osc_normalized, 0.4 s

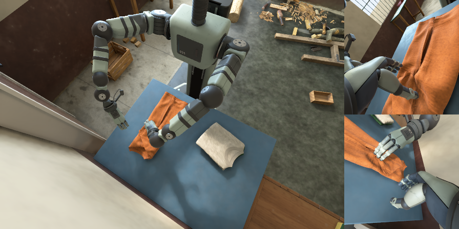R 591 -142 917, 0 0 -100, 47 88 0, 36, tips 13 15 104, 18 63 106, 3 64 105, -11 64 102. L 536 11 880, -4 -6 -100, 48 88 -7, 75, tips 13 4 105, 17 -83 105, 3 -83 105, -10 -84 103. Base. Camera 690 267 1748, -30 -23 -93, -51 86 -5

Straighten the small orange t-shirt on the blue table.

[0.000, 0.000, 0.000, 0.000, 0.000, 0.000, 0.10, 0.000, 0.000, 0.000, 0.000, 0.000, 0.000, 0.000, 0.000, 0.000, 0.000, 0.000, 0.000, 0.088, 0.072, 0.160, 0.043, -0.011, 0.271, -0.64, -0.001, -0.048, 0.010, 0.000, 0.036, 0.007, 0.002, 0.031, 0.000, 0.000, 0.024, -0.002, 0.000, 0.000, 0.000]
